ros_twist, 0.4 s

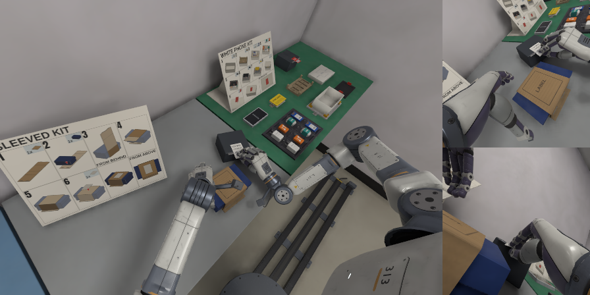R 517 -325 78, 88 -16 -45, 44 -8 89, 3, tips 15 37 125, 21 54 127, 4 55 126, -12 53 122, -28 54 109. L 514 -115 110, -17 -17 -97, -74 67 1, 96, tips 16 22 118, 21 -116 118, 4 -117 119, -13 -117 116, -27 -111 98. Base. Camera 358 177 789, 28 -53 -80, -77 -62 15

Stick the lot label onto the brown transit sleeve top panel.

right_twist: {linear: {x: 0.000, y: 0.000, z: 0.000}, angular: {x: 0.00, y: 0.00, z: 0.00}}
right_gripper: {position: 0.000}
right_thumb: {thumb_x: -0.001, thumb_y: 0.007, thumb_z: -0.005}
right_index: {index_x: -0.002, index_y: -0.010, index_z: -0.002}
right_middle: {middle_x: 0.000, middle_y: -0.003, middle_z: 0.000}
right_ring: {ring_x: -0.001, ring_y: -0.004, ring_z: -0.001}
right_little: {little_x: -0.001, little_y: -0.011, little_z: 0.000}
left_twist: {linear: {x: 0.000, y: 0.000, z: 0.000}, angular: {x: 0.00, y: 0.00, z: 0.00}}
left_gripper: {position: 0.096}
left_thumb: {thumb_x: 0.000, thumb_y: 0.000, thumb_z: 0.000}
left_index: {index_x: 0.000, index_y: 0.000, index_z: 0.000}
left_middle: {middle_x: 0.000, middle_y: 0.000, middle_z: 0.000}
left_ring: {ring_x: 0.000, ring_y: 0.000, ring_z: 0.000}
left_little: {little_x: 0.000, little_y: 0.000, little_z: 0.000}
cmd_vel: {linear: {x: 0.000, y: 0.000}, angular: {z: 0.000}}
